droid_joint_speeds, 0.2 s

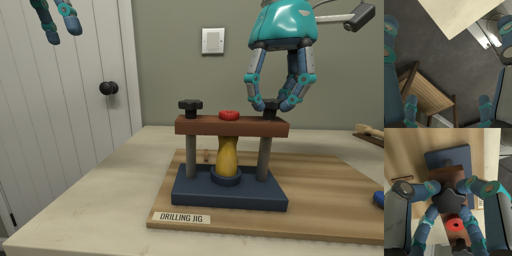R joints 132 45 -125 104 -47 57 120, 430 -141 175, 0 0 -100, -44 90 0, 32, tips 0 -21 123, 22 0 123, 0 25 124, -23 0 123. L joints 97 61 -62 107 -69 103 -19, 407 196 270, 0 0 -100, 0 -100 0, 126, tips 0 73 123, 73 0 123, 0 -73 123, -73 0 123. Torso joints 437. Base. Camera 170 -5 215, 95 -5 -30, -5 -100 0

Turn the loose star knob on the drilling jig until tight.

[0.20, -0.15, -0.31, -0.01, 0.31, -0.18, 1.39, 0.73, 0.000, -0.036, 0.011, 0.049, -0.003, 0.016, 0.003, 0.056, 0.016, -0.054, -0.003, 0.016, 0.00, 0.00, 0.00, 0.00, 0.00, 0.00, 0.00, 0.00, 0.000, 0.000, 0.000, 0.000, 0.000, 0.000, 0.000, 0.000, 0.000, 0.000, 0.000, 0.000, 0.001, 0.000, 0.000, 0.00]
